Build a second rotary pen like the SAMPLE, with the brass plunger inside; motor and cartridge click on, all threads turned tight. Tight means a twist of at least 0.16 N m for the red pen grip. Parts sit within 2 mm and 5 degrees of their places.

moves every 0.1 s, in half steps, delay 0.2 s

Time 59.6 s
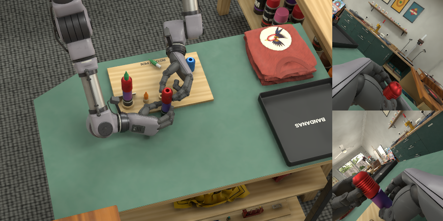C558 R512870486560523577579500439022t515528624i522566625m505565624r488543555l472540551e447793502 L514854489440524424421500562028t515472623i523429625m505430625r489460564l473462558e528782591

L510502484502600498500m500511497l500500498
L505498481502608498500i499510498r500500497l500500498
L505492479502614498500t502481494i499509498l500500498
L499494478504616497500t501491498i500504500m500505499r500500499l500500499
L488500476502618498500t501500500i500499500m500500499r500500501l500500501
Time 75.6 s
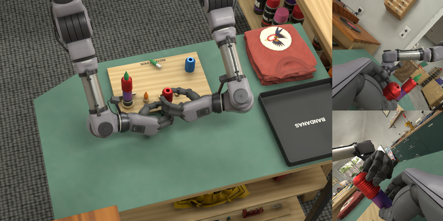C558 R512870487560523577579499439022t515528624i522566625m505565625r488543555l472540551e447793502 L515854487423524559561500579031t515476624i523429625m505430625r489459561l473462556e547795536

L498500502
L501500506500482500500t500503500i500499500r500500502l500500501
L508496513500440500500t499502500r500500503l500500502
L514496526500402500500t499502500r500500503l500500503
L509500533500384502500r500500502
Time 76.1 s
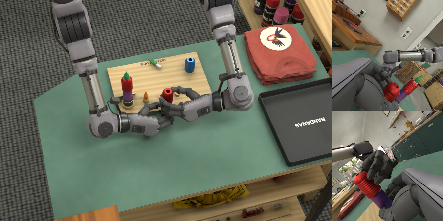C558 R512870486560523577579500439022t515528624i522566625m505565625r488543555l472540551e447793502 L515854486414525545547500588038t516479624i523426625m505426625r489460563l473462557e548795547

L502504526498382502500r500500502
L497508523498386502500
L496508523500390502500t500498500i500502500m500501500
L491506520502402502500t500496500i500505500m500504500
L488502512502414502500t500496500
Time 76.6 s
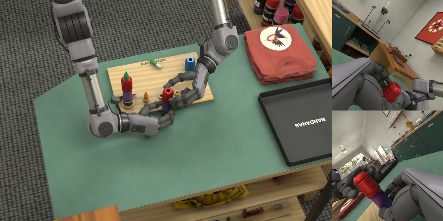C558 R512870487560523577579500439022t515528624i522566625m505565625r488543555l472540551e447793502 L516854489415523452451501587039t515480624i523426625m505426625r489460566l473462559e537786587

L489500506502426500500t500496500i500505500m500504500
L490500504502456500500t500497500i500499500m500504500
L498496498500494500500t500500501i500499500
L509498493498538500500t500495499i500503499m500501499r500500499
L517504493498568500500t501486496i499509498m500505498r500500497l500500498
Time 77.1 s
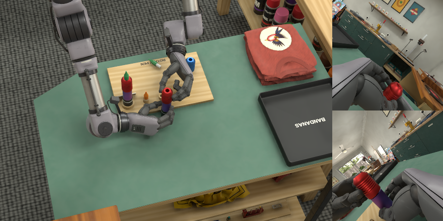C558 R512870486560523577579499439022t515528624i522566625m505565625r488543555l472540551e447793502 L514854489447525419417500555031t515476624i523429625m505431625r489459566l473462559e523782591

L519506491498584500500t502478493i499512497m500509497
L512504488500596500500t502481494r500500497l500500497
L505500483502606498500t502482494i499513497m500509497r500500497
L503496479504612497500t502482495l500500498
L499494478504614497500t501488497i499508498m500506498
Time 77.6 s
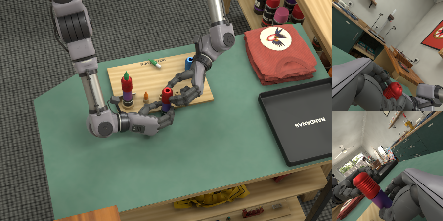C558 R512870487560523577579499439022t515528624i522566625m505565625r488543555l472540551e446793502 L516854488405523477477502597024t515471623i522431625m505433624r489459562l473462556e543789579

L492494477502618498500t501497500i500502500m500501500r500500501l500500501
L489494481500604500500t501500500i500499500m500499500r500500502
L488496490500564500500t502501500i500499500
L494500503500508500500i500499500m500499500
L502502516500448500500t501501500i500499500m500499500
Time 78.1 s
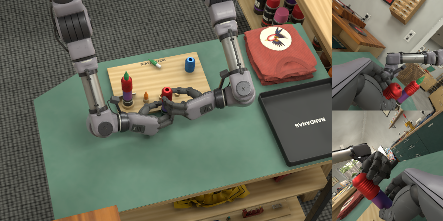C558 R512870486560523577579499439022t514528624i522565625m505565625r488543555l472540551e447793503 L515853486422524558560500580028t514473624i523429625m505432624r489459563l473462557e547795538

L508498523500406500500t501503500i500497500m500496500
L507498529498386502500i500497500
L502502528498382502500m500497500
L498506525498386502500i500500499m500499500
L494508523500388502500t500500501i500502500m500500501r500501503l500501503
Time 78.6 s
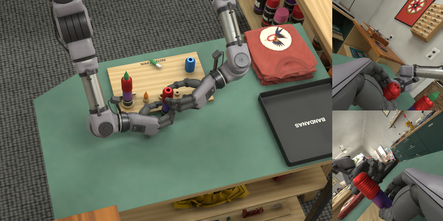C558 R512870486560523577579499439022t515528624i522566625m505565625r488543555l472540551e447793502 L516854488403524491491501600035t515477624i523426625m505427624r489459563l473462557e545791575

Rt509546475i498476490 L491506518500400502500t500497501i500504500m500504501
L488502512502410502500r500500503l500500502
L489500510502422502500t500496500i500504500m500505500
L492498503502454500500t500499500i500501500m500501500
L496498499500490500500t501490497i500504499m500504498r500500498l500500499
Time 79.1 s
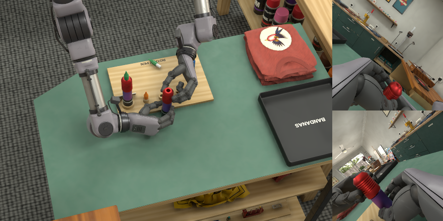C558 R512870486560523577579499439022t516528624i522566625m505565625r488543555l472540551e447793502 L515854489442524422420500560030t515475625i523429625m505430626r489460566l473462559e526782590

L505500495498534500500t501482495i499508498m500507497r500500497l500500497
L513504494498566500500t502478493i499511497m500510496
L521506491500584500500t502481494r500500497
L514502488502594500500t502481494i499513497m500510497r500500497l500500498
L506500485502602498500l500500498
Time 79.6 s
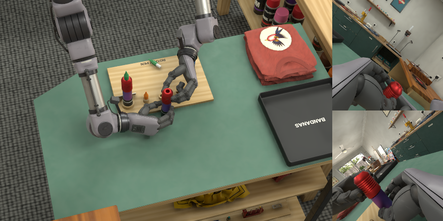C558 R512870486560523577579499439022t516528624i522566625m505564625r488543555l472540551e447793502 L515854489420523444442501582025t516471624i523430625m505432625r489460563l473462557e535785588

L503496481502612498500i499512497r500500497l500500498
L501494478502614498500t501486496i499508498m500507498r500500498
L494494477502616498500t501496499i500502499m500502499r500500501l500500501
L487494480502606498500t501500500i500499500m500500499
L488496488500566500500t501501500m500499500
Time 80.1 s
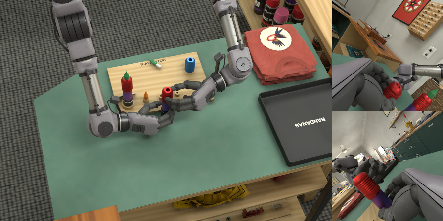C558 R512870487560523577579499439022t516527624i522565625m505564624r488543555l472540551e446793503 L516854487409524534535500594026t514471624i523430625m505432625r489460560l473462554e549795553

L492498499500516500500i500499500
L503502518500454500500t502501500i500499500m500499500
L506498523498410500500t501503500i500497500m500497500
L505498532498390502500t501504500i500496500m500496500
L500502526498384502500i500497500m500496500
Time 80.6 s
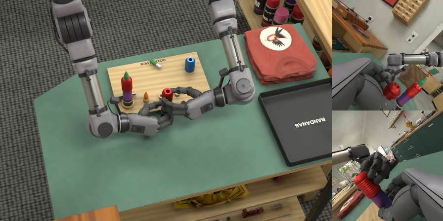C558 R512870486560523577579499439022t516528624i522566625m505564624r488543555l472540551e447793502 L516854487408525531532500595032t515475624i523427625m505429625r489460561l473462556e548795556

L496506525498384502500t500501500i500499500m500498500
Rt506546475m500480491 L494508525498386502500m500501500r500500505l500500504
L491506520500398502500t500496500i500504500m500505500
L488504512502410502500i499508500
L489502508502422502500i500504500m500505500
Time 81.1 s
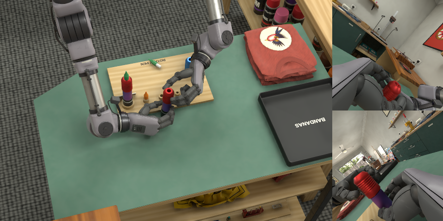C558 R512870487560523577579499439022t516528624i522566625m505564624r488543555l472540551e447793502 L515854489422523441440501580035t515477624i523425625m505427625r489460565l473462559e534784589

L491500506502450500500t500498500i500504500m500502500
L494498501502486500500t500494499m500503499r500500499l500500499
L505498495500530500500t501486497i500506499m500506498r500500497l500500497
L513504494498562500500t502479493i499510497m500509496
L521506493500582500500t502481494r500500497
